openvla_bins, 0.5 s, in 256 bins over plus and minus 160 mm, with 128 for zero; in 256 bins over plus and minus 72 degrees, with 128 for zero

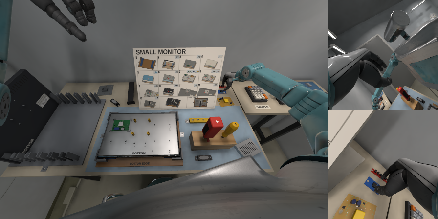R 394 -149 752, 0 58 81, -2 -81 58, 15, tips 15 26 125, 15 68 126, 6 43 75. L -148 -149 202, 57 70 43, -66 8 74, 34, tips 15 -22 124, 21 -72 125, 4 -71 125. Base. Head -16 54. Camera 566, 0 -58 -81

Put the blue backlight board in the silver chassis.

127 137 141 128 128 128 40 128 128 128 128 128 128 128 128 128 128 128 128 128 128 128 91 128 128 128 128 128 128 128 128 128 128 128 128 128 128
